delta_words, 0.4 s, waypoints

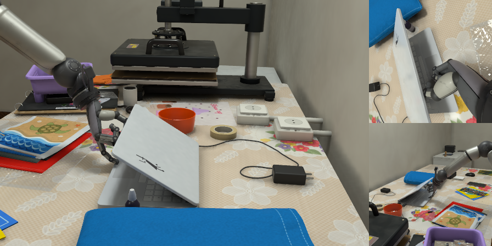R -122 344 826, 94 33 3, -27 82 -51, 0, tips 12 27 89, 16 32 57, 5 37 62, -20 104 94. Camera 430, 1 35 94, 100 -2 0

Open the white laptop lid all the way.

R left 16 up 2 near 1 tipaway 0 open 1t503496501i501499500m500500500r515504500
